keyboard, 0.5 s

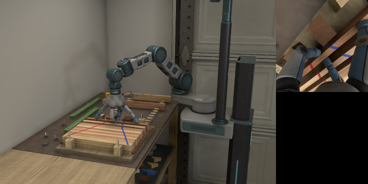R -128 610 1562, 0 100 0, -32 0 -95, 16, tips 0 -18 156, 119 0 142, 0 17 156, -120 0 141. Base. Camera 679, 0 27 96, 100 1 0

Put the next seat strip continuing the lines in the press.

> a5 r22 s2 k7 e3 j6 x1 index 2 0 -1 ring 2 0 0
